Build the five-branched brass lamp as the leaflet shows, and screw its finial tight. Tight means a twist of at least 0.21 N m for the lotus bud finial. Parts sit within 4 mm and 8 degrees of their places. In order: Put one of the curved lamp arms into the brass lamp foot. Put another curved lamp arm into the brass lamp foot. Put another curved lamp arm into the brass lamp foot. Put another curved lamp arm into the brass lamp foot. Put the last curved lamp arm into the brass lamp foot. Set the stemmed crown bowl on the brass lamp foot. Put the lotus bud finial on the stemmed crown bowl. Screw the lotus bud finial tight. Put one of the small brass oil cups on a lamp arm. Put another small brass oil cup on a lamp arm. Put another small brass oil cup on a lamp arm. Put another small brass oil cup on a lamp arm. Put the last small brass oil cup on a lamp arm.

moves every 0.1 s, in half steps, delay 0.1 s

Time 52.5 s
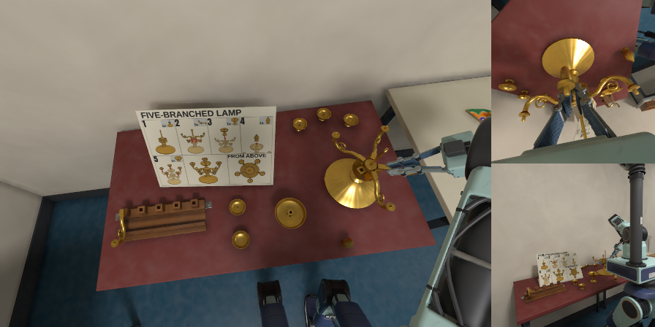C565 R603663320436575512482500402013e579566281

hold
hold
hold
R503490499
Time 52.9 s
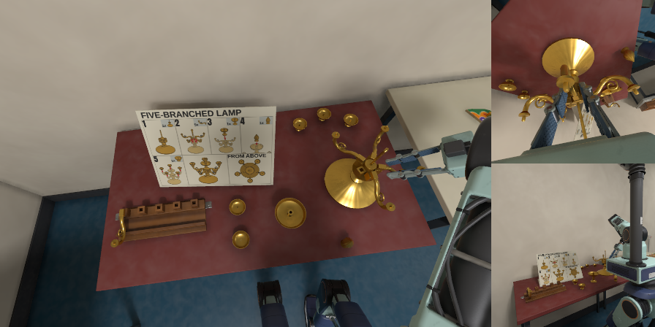C565 R603663320436576512481500402032e579566281

R509472499
R516444497
R519416493500502500500
R500394492499506502500
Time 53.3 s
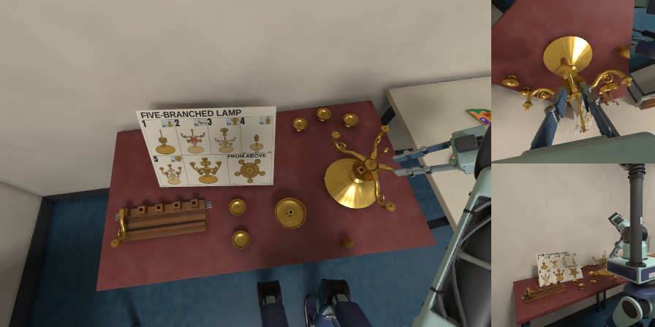C565 R606654320436576513481500402032e579563279

R473384492501510504500
R439392494501512504500e436416472
R409410495501514504500
R387434499501516504500
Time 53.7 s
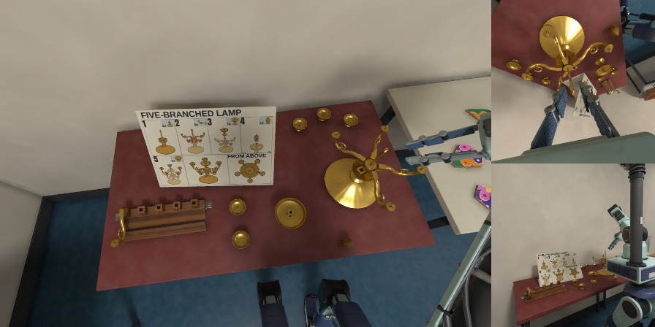C565 R598631318436574519473501404032e571547273

R377452499501518504500
R372468502499518504500
R369480505499518502500
R367488505499518502500
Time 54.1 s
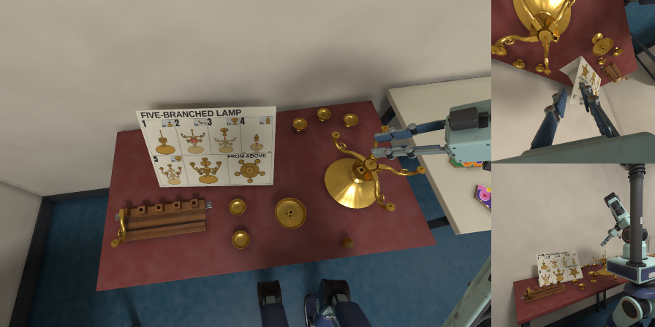C565 R571622318437572528459501409032e552529261

R369494503500518500500
R368502507498518499500
R370508508498518499500e457468422
R369512510497518497500
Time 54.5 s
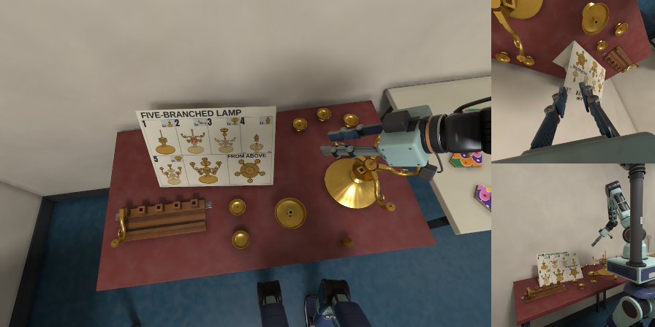C565 R542621319442573537447500415032e538518243

R372516508497518497500
R372520508497520495500
R372526508497520495500
R370530506497520495500
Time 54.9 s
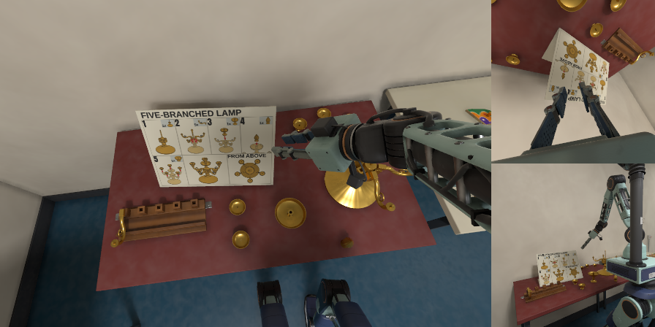C565 R510626321451575544434500425032e531513227

R373534505497520495500
R374536501497520497500
R373538496497520497500e429518505
R374542494497520497500e422524503
